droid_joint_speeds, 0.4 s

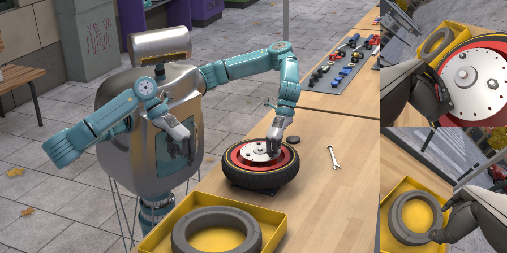R joints 122 64 -72 127 86 -97 61, 447 -259 271, 0 0 -100, 100 -1 0, 32, tips 16 15 124, 15 79 126, 6 44 74. L joints 121 49 -109 108 116 -48 -27, 491 135 115, 0 0 -100, -25 97 0, 2, tips 18 -34 106, 19 -58 107, 7 -44 63. Torso joints 224. Base. Camera 1420 -1164 1020, -64 63 -44, 72 69 -8

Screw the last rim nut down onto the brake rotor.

[0.00, 0.00, 0.00, 0.00, 0.00, 0.00, 0.00, 0.67, 0.000, 0.000, 0.000, 0.000, 0.000, 0.000, 0.000, 0.000, 0.000, -0.43, -0.60, 0.48, -1.02, 0.62, -1.42, -2.17, 1.00, 0.000, 0.000, 0.000, 0.000, 0.000, 0.000, 0.000, 0.000, 0.000, 0.000, 0.000, 0.000, 0.000]
